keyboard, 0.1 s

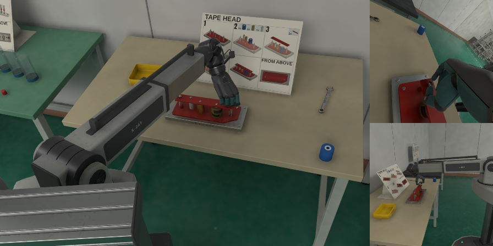R 82 971 1043, 0 100 2, 46 1 -89, 5, tips 17 31 104, 18 65 105, 6 36 87, -9 31 78, -19 32 70. Base. Camera 1058, -7 71 70, 100 10 0

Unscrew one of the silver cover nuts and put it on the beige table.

> f2 w1 i1 e12 l1 x1
